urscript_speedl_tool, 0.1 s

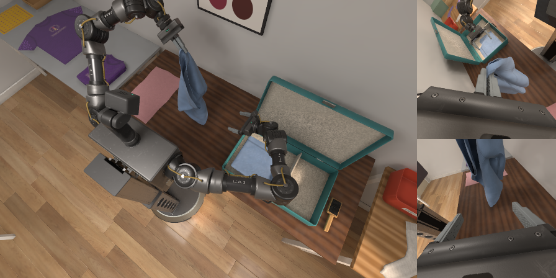R 128 938 510, -72 47 52, 59 0 81, 110. L -130 643 722, 55 70 -46, -82 56 -13, 4. Base. Camera 1261, -3 92 40, 100 3 0

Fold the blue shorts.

speedl(in_tool([-0.038, 0.008, 0.024, 0.01, 0.07, 0.00]), a=5) # right
rq_move(0) # right
speedl(in_tool([0.016, -0.013, -0.002, 0.01, -0.02, -0.69]), a=5) # left
rq_move(243) # left
set_base([0.000, 0.000, 0.00])
